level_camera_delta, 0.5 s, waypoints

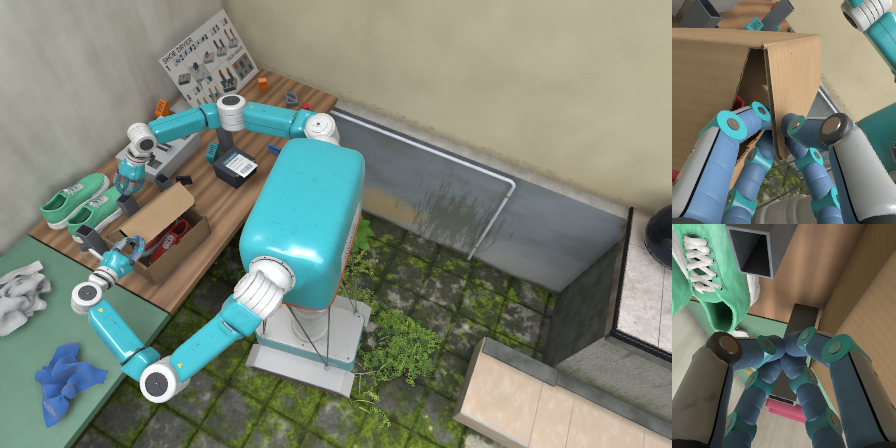R -637 1140 867, -44 84 -32, 41 -13 -91, 0, tips 0 -8 121, 9 0 123, 0 4 123, -9 0 123. L -526 1083 646, 29 19 94, 0 -98 20, 1, tips 0 5 122, 11 0 124, 0 -10 123, -9 0 123. Base. Camera 1314, 4 83 55, 100 -5 0

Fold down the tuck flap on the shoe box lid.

R500500500t500502499i494500497m500492495r506500496 L506485497484500470529t500518501i515500498m500486500r483500499 B500500500
